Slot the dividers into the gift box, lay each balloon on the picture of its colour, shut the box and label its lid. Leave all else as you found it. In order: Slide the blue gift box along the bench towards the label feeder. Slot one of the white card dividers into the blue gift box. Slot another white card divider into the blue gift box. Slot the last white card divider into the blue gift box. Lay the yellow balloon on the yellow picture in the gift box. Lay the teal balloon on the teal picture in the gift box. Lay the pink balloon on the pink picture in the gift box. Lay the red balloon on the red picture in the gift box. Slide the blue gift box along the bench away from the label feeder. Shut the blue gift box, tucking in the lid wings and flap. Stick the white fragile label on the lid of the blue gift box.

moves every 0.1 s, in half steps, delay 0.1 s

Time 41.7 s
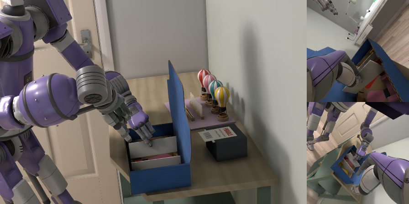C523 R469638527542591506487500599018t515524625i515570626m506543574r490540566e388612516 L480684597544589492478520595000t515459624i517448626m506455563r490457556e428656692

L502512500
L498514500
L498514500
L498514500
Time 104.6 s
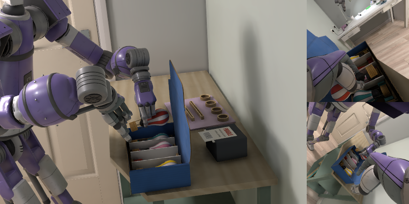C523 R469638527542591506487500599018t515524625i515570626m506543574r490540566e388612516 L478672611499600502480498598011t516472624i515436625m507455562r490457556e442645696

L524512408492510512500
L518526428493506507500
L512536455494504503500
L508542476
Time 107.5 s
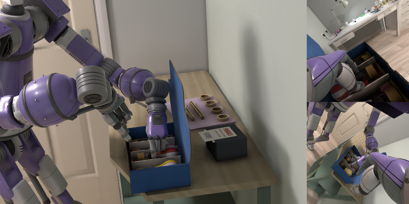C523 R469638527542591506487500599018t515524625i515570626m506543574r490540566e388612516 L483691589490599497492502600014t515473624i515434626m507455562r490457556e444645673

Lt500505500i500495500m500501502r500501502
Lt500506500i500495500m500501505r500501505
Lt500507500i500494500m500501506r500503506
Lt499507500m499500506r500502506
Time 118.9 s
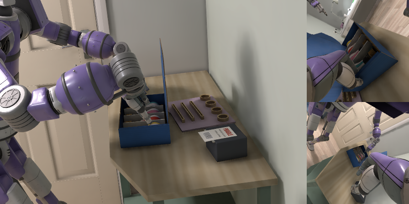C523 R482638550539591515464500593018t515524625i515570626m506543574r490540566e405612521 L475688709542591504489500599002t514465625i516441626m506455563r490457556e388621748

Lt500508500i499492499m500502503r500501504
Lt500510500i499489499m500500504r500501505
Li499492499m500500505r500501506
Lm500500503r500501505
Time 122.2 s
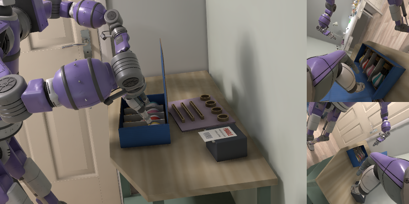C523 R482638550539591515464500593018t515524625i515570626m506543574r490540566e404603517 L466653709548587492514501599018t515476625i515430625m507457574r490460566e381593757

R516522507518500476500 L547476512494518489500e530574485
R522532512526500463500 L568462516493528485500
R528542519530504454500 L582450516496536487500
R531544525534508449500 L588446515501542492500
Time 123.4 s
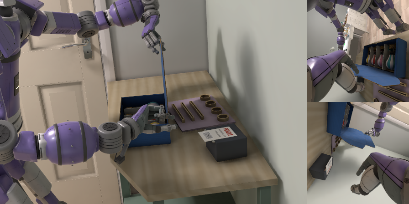C523 R501654577599516506498476597018t515524625i515570626m506543574r490540566e385644532 L495638712547582468557500582018t515476625i515430625m507457574r490460566e420611736

R517474617500556502500e540538568
R510462616493546517500e581496545
R504458605486526535500e609456521
R500460593482506548500
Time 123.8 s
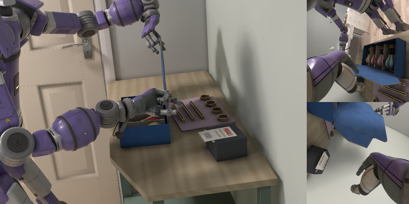C523 R505650596594518472531477592018t515524625i515570626m506543574r490540566e393648541 L495638712547582468557500582018t515476625i515430625m507457574r490460566e420610736

R497462574479486554500
R494464560481470556500
R492464546485458553500
R491468538488452549500
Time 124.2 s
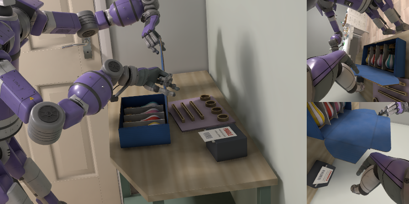C523 R504644613585546473529502596018t515524625i515570626m506543574r490540566e416630542 L495638712547582468557500582018t515476625i515430625m507457574r490460566e420610736

R488468533492446544500
R487470529497444539500e536434508
R484472527500440535500
R483478529504438532500
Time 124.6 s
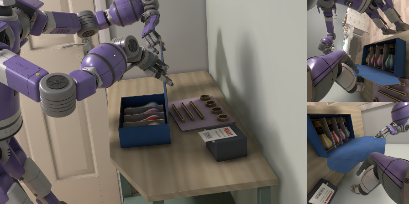C523 R501638621572570498490514599018t515524625i515570626m506543574r490540566e427611541 L495638712547582468557500582018t515476625i515430625m507457574r490460566e420611736

R485482531507440527500
R489492532508446521500
R495504529507460515500
R503512526506474509500
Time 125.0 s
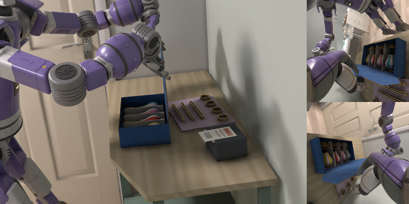C523 R497636628552581526449505586018t515524625i515570626m506543574r490540566e433608549 L495638712547582468557500582018t515476625i515430625m507457574r490460566e420611736

R507514515503488504500
hold
hold
R500500500
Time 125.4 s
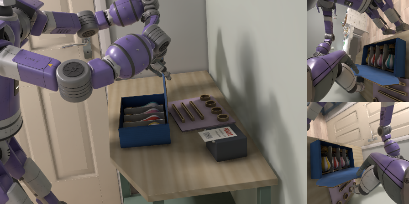C523 R497638632545582535438501579018t515524625i515570626m506543574r490540566e435609556 L495638712547582468557500582018t515476625i515430625m507457574r490460566e420611736

hold
R500504500 L500504500
R500508500 L500508500
R500518500 L500516500
R500528500 L500526500
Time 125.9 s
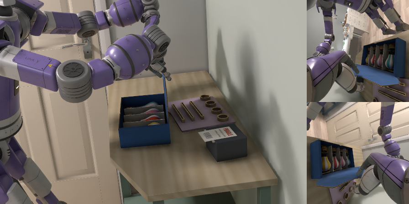C523 R497639632545582534439501579018t515524625i515570626m506543574r490540566e435610556 L495639712547582468557500582018t515476625i515430625m507457574r490460566e420611736

R500536500 L500536500
R500538500500502500500 L500540498500498500500
R500534500500508498500 L498536498500490498500
R496530503501518496500 L495528497499480496500
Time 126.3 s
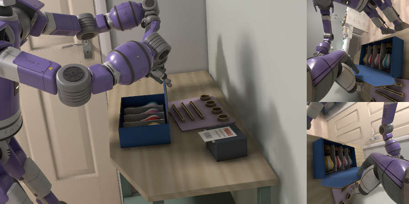C523 R497646632545582534440501580018t515524625i515570626m506543574r490540566e434614556 L495646712547582469556500583018t515476625i515430625m507457574r490460566e417615736

R492518503503530493500 L493516497497470494500
R489510506505540493500e476510457 L491510494497460492500
R489506506505548493500t501501500e479504459 L488506492496452491500
R489506508505550491500 L488506490496450491500t503499500
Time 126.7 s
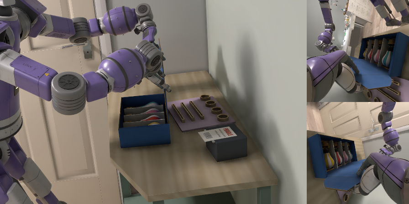C523 R496649632556580523460501591019t513523625i515570626m506543574r490540566e429616548 L494649712557580480534498594019t512477624i515430625m507457574r490460566e404618743

R488506510503550493500t503502500 L488506490495450493500
R486508513503550495500t504503500 L488508488495450497500t505497500
R485510517504548497500i499500500 L487510484498454498500t504494499i500502500e450468529
R481512522502544500500t506504499 L482512479498458500500t504490498i501506499m500500498r500500498
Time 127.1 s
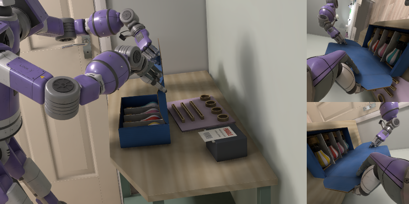C523 R494649633564577506489501599019t512522625i516569625m506543574r490540566e427618546 L492649711564577498504499600019t512478624i515431625m507457574r490460566e394617749

R476512525502536502500t506505499 L477514474496468501500t504489498i501506499m500500497r500500497
R472512527504524501500t507507499 L474514470494480499500m500500497r500500497
R472514527504512499500t507508500 L474514470t503492499m500500497r500500497
R474512525501502496500t506508500 L475510474497498496500t502503501i499494501m499500502r500500503
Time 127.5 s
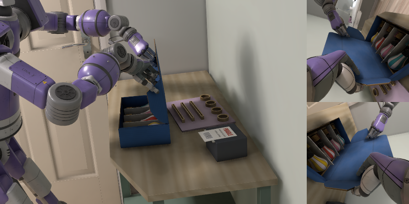C523 R489651637563577491514499599020t514521624i515569625m507543574r490540566e426624551 L487651707563577512481501598012t513474623i516437624m507457571r490460563e387609753

R477510520501498494500 L478508480499502494500t503503501
R482508515501496496500t503508499 L485508484499504496500m500500502
R492506510 L492506491500504498500t504496501m500500502
R497504507500498500500t502509499 Lt505494500
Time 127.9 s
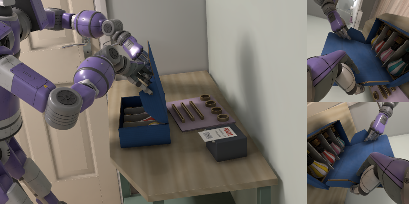C523 R484652641566575492514498599019t516522625i515569625m507543574r490540566e425628552 L483652703566575511481502598023t513482625i516432625m506457573r490460566e384606755

Lt505492500
R500502502 Lt506491499
Rt501507499 Lt506490499
R502502502500500500500t500506499i500498500 Lt504492499
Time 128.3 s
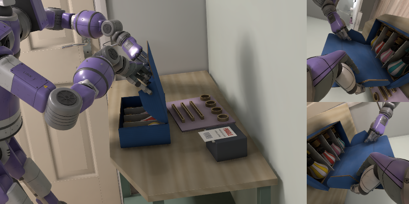C523 R484652641566575492514498599017t516524625i515569625m507543574r490540566e425628552 L482652703566574511482502598022t513481625i515431625m506457574r490460566e384606755

R500504502500500498500t499502499i500495500 L498504498t502495499i500503500
R496506503t499501500i500495500 L496506499500500498500t501496499
R492506501501500496500i500494500 L490508500499500494500t502497499i500503500
R487508498501500492500t501502500i501494500 L486510500499500492500i500503501
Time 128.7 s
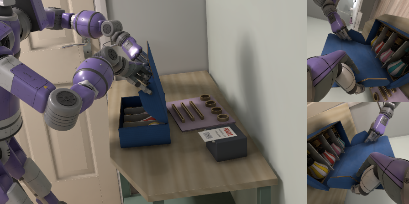C523 R483653641567574492514498599017t514523625i515566626m507543574r490540566e425628552 L482653702566574511482502598021t512480625i516433625m506457574r490460566e383605755

R486510499500500490500i501494500 L484512501499500492500t503497500i500503500
R484512499500498490500i501494500 L482510501501500492500t503498500i500505500
R486510500501498492500i500494500 L484510501501500492500i500506500
R490508500i500494500 L487508498499500494500
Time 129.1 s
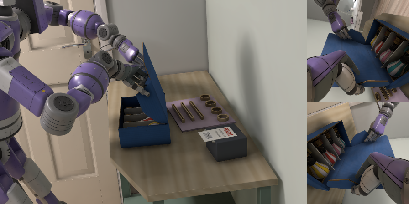C523 R481654641572569493513496599015t514521625i516558626m507543574r490540566e422631551 L479654703571570510482504598020t512482624i516437625m506457574r490460566e381599756

R496504501500500498500i501494499 Li500506500
Rt502508498i501496498 Li500506500
R500502500t501512498i501494497m500500497r500500498 L498502500i501506500
Rt502516497i501493497r500500497 L498502500500500500500t504495500i501505500
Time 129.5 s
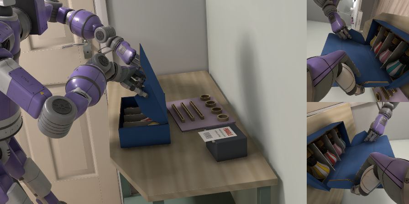C523 R479654641573568493513496599011t514521625i517551625m506543574r490540566e420633550 L478655703573568510482504598018t512483625i516444626m506457574r490460566e381596757

Rm500500497r500500497 Lt504491499i501505498m500500499
Rt502512497i501496498m500500497r500500497 Lt504486498i501508496m500500497r500500497
Rt501510497i500497499m500500497r500500497 Lt504485498i501507496
Rt501510498m500500497r500500497 Lt504487498i501502498m500500497r500500497
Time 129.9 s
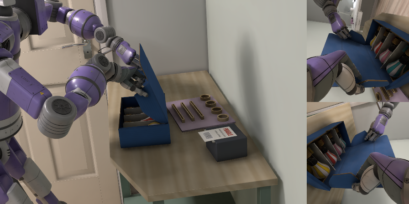C523 R479655640573568493513496599000t515529624i518544622m507543570r490540562e420633550 L478655703573567510483504598010t512480624i518454624m506457573r490460565e381596757

Rm500500497r500500497 Lt504483497i501504498m500500497r500500497
Ri500497499m500500497r500501497 Lm500500497r500500497
Rm500500497 Lt503485497m500500497r500500497
Rm500500497r500501498 Li500502499m500500497r500499497
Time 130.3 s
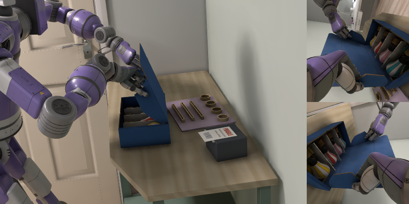C523 R479655640573568493513496599000t514530624i518544622m507544566r490541558e420633550 L478655703573567510483504598000t513474624i519460622m506457568r490459560e381595757

Rm500501498r500501499 Lt503487498i500504498m500500497
Rt502510497r500501499 Lt503488498i501505498m500500497r500499498
R500502502500500500500m500501499r500501499 Lr500499498
Lt503488497m500499498e498514498
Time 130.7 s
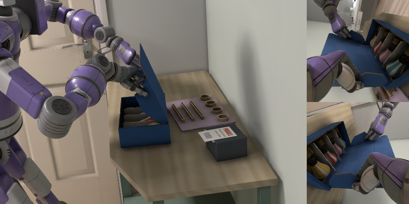C523 R479655640573568493513496599000t514530624i518544622m507544563r490542556e420633550 L478655703573567510482504598000t513473625i519459622m506457565r490458558e381595757

Lr500499499
Lm500499499e491526497
Lt504487497e487536496
R496502503500500498500t502510498 L498504500500500498500e486526499
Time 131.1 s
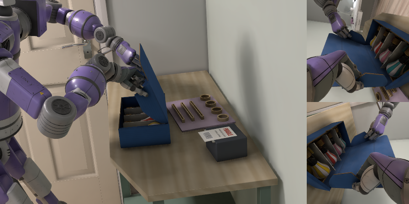C523 R479655640573567493513496599000t514530624i518544622m507545563r490543556e420633550 L478655703573567510482504598001t513473625i522460622m506456563r490457556e380598757

R492506501501500496500 L492508501499500496500e490506500
R484514499502500489500 L484516501500500490500t505487497e486500500
R473524497501500484500 L474524501499500484500e464516500
R465534496502500479500i501496499 L464534500498500478500i498504498e453532496
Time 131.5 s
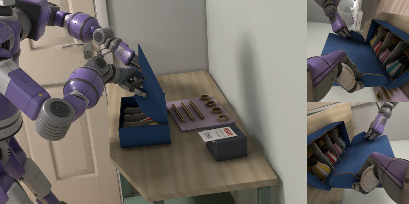C523 R478656640576565494513494599000t514530624i518544622m507545563r490543556e418635549 L477656703576565510483505598000t513473624i522461622m506455563r490457556e377600757

R461540497504500475500 L460540503497500474500
R463544496503500471500i501496498 L462546503499500472500
R465550498503500469500 L464550500499500472500e481512497
R467552500501498471500 L465552500499502472500e491518495
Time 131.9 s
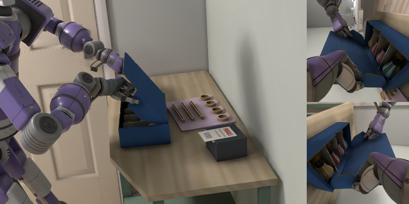C523 R471662639586551495512490599000t514530624i518544623m507545563r490543556e406644547 L469662703586550509484510598000t513473624i522461622m506455563r490457556e368605756

R474548501501498473500 L472548501499502474500t507487497i498505497e495526493
R482540499502498479500 L480540500500502480500
R488530500501500486500t504509498 L488530500500500488500
R494520501t504511497i500495498 L492520499499500494500t507488497i500504498
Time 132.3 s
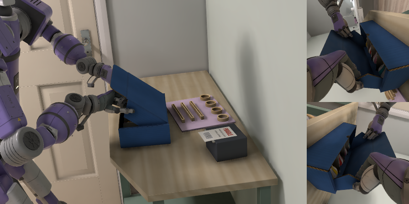C523 R465670639594534497508487599000t513530624i518544623m507545563r490543556e391653547 L464670703594533508487513598000t512472624i519459622m506455563r490457556e366610755

R498510500500500498500i501494498
Rt505510498
Lt507489498
Rt505511497
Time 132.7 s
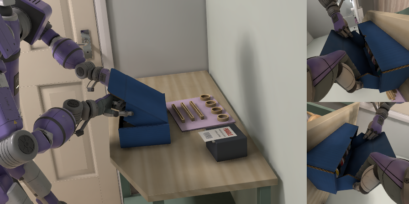C523 R464672639595530497507487599000t513531624i519544623m507545563r490543556e388654548 L463672703595530507488514598000t513472624i518458622m506455563r490457556e365612754

Rt506511497
Lt504494499i501503499
R500504502 L500504502t500499500i500501500
L501504504t500501500i500499500
Rt506511497 L499502506t501501500
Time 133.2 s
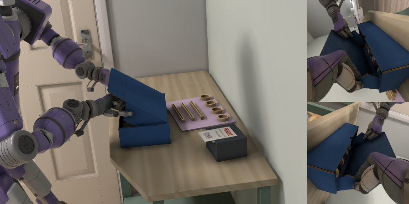C523 R464672639595530497507487599000t513530624i519543623m507545563r490543555e387654548 L463672703595530508488514598002t511474625i519459622m506455563r490457556e365612754

L494500509t502501499i499496501
L484498513t501502500i499495502
Rt507511497 L470494515t501506500i497484502m500501504r500501503
L456490514t502510500i497471499m500500506r500501505
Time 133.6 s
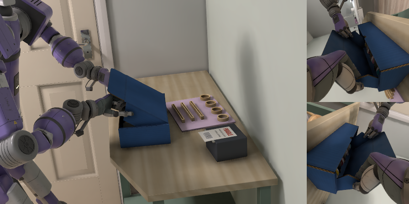C523 R464672639595530497507487599000t513531624i519544623m507545563r490543556e387654548 L460672705595531507488514598006t513475624i517454624m506455563r490457556e366609755

L448488517t502514500i497462498m500500506r500501505
L450488525t502516500i499473500m500500504r500501506e466466504
L456490540t501517500i500485502m500501505r500501505e438484497
L466492563500496500500t500516500i500490502m500501504r500501504e430496492
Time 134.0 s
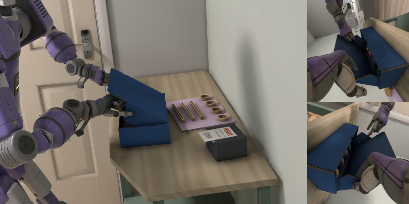C523 R464672639595530497507487599000t514530624i519544623m507545563r490543556e387654548 L450669709595531507488514598041t515492625i515417624m506456570r490459563e363600757

L487498573496488503500t500513500i500490501m500500503e441502488
L511504573494476509500t500507500e451520484
L535510561489466516500t500501500e460542481
L557514547482460524500t500497500e471566477
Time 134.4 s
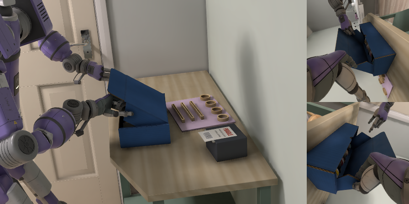C523 R464672639595530497507487599000t514531624i519544623m507545563r490543556e388654548 L450670725591537519473517595062t515507624i515406625m506456574r490460566e349603754

L571514532475458531500t500496500e489582473
L574512517468462536500t500496500
L576510505463466541500t500497500
L574508495461472543500
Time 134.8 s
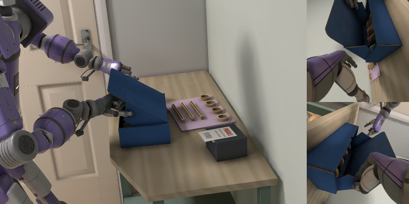C523 R464672639595530497507487599000t514531624i519544623m507545563r490543556e387654548 L465673731571563532443524578056t515502625i515406625m506456574r490460566e350622747

L573504489461474543500
L569500486461472543500
L564496483463470543500
L559494479465470543500
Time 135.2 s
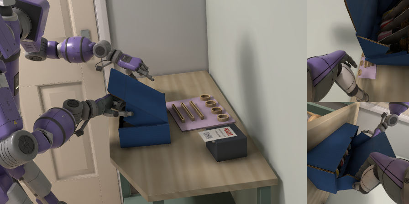C523 R464672639595530497507487599000t514531624i519544623m507545563r490543556e388654548 L477675728545586523424524560056t515501625i515406625m506456574r490460566e362634743

L555490478467470542500
L552488474467470544500
L550486473468470546500
L548484471468470546500
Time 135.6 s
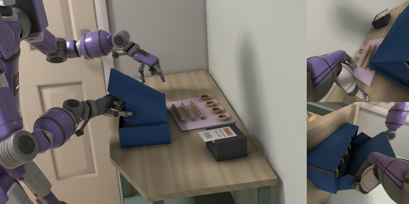C523 R464672639595530497507487599000t514531624i519544623m507545563r490543556e387654548 L486674722511599507408508538056t515501625i515406625m506456574r490460566e384637739

L541484470472470546500
L537486467472470548500
L532488464474472547500
L529494458474472549500
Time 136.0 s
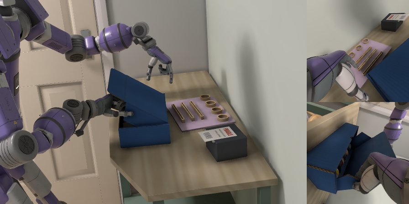C523 R464672639595530497507487599000t514531624i519544623m507545563r490543555e387654548 L493671715478596484404481518056t515501625i515405625m506456574r490460566e406634732

L522504453477472551500
L517512448477470551500
L511520445478470549500
L504526440478470551500
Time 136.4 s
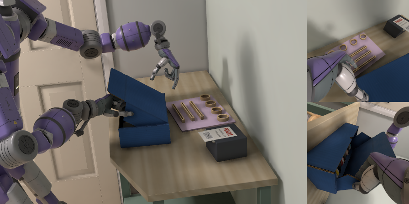C523 R464672639595530497507487599000t514531624i519544623m507545563r490543555e387654548 L496672702449575458416445504056t515501625i515405625m506456574r490460566e427627717

L497528438482474546500
L493528438488480535500
L490526443492484526500
L488522453495490515500
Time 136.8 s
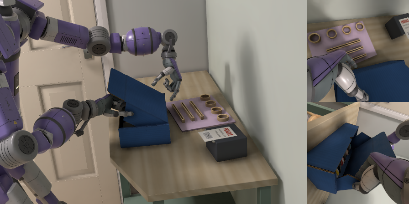C523 R464672639595530497507487599000t514531624i519544623m507545563r490543555e387654548 L495676690439556444433426499056t515501625i515405625m506456574r490460566e434623708

L486516466497496507500
L488510478498500502500
L490504488500500502500
hold
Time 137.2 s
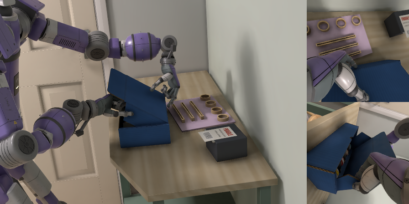C523 R464672639595530497507487599000t514531624i519544623m507545563r490543555e387654548 L492678683438552441437423499056t515501625i515405625m506456574r490460566e433627705

L498502500
hold
hold
R500500500500500500500
hold
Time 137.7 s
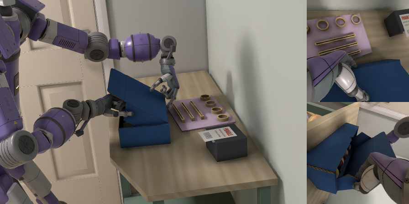C523 R464672639595530497507487599000t514531624i519544623m507545563r490543556e387654548 L492679683438552441437422498056t515501625i515405625m506456574r490460566e433628706

hold
hold
R500500500500500500500
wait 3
Rt506509498i500495498
R500502500t502503499i500498499
R500504500503500504500t500499500i500501500
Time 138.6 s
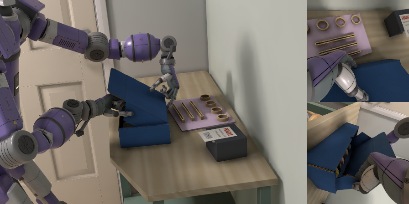C523 R464672639596529497507487599000t514531624i519544623m507545563r490543556e387654548 L492679683438552441437422498056t515501625i515405625m506456574r490460566e433628706

Rt500499500
R502504500t501500500i500504502
Rt502499500i500505502
Rt502496500i500510502m500500501r500500501
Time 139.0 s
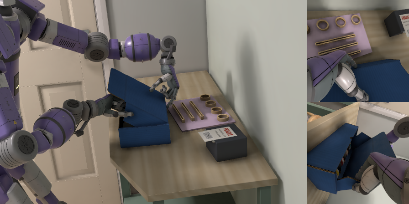C523 R464672639595530497507486599001t513527624i519542623m507545563r490543556e387654548 L492679683438552441437422498056t515501625i515405625m506456574r490460566e433628706

Rt502490500i498520502m500499505r500499505
Rt501488500i497524502m500499506r500497506
Rt500493500i497519500m500500506r500498507
Rt500499500m500500506r500499505
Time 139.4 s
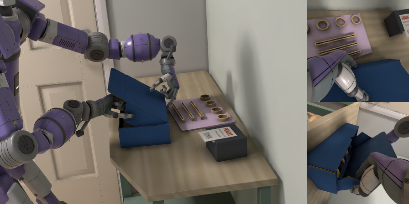C523 R464672639595531497507486599018t515519624i517561626m507544567r490541560e387654548 L492679683438552441437422498056t515501625i515405625m506456574r490460566e433628706

Rt500503500m500500505r500500504
Rt500504500
Rt500505500
R500500498m500500501r500500501
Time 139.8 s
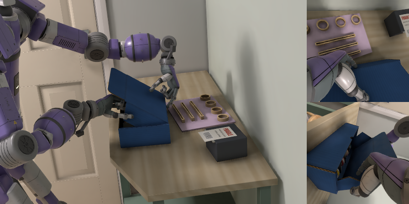C523 R464672639595530497507486599023t515519624i516571626m507544573r490540565e387654548 L492679683438552441437422498056t515501625i515405625m506456574r490460566e433628706

R499500496
R499500494 Li501500500
R497500494
R495498493
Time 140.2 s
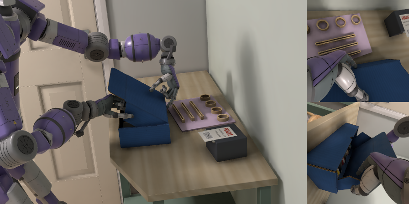C523 R464672638595530497507486599020t515522624i516571626m507544574r490540566e387654547 L492679683438552441437422498056t515501625i515405625m506456574r490460566e433628706

R484496493 Li499500500
R472492493
R457488497502500500500
R445484502506500499500
